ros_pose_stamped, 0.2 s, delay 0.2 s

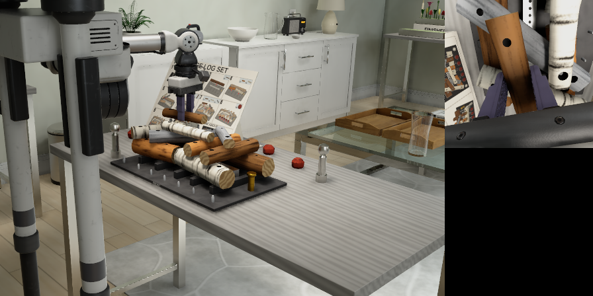R 665 234 158, 0 1 -100, -98 -22 0, 30. Base. Camera -352 -1015 565, 65 70 -30, 73 -68 2
pose: {position: {x: 0.6650, y: 0.2338, z: 0.1580}, orientation: {x: -0.781, y: 0.624, z: 0.003, w: 0.001}}
gripper: {position: 0.0303}
base: {forward: 0.0000, left: 0.0000, turn_left: 0.000}

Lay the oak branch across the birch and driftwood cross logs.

pose: {position: {x: 0.6654, y: 0.2347, z: 0.1480}, orientation: {x: -0.781, y: 0.624, z: 0.003, w: 0.002}}
gripper: {position: 0.0000}
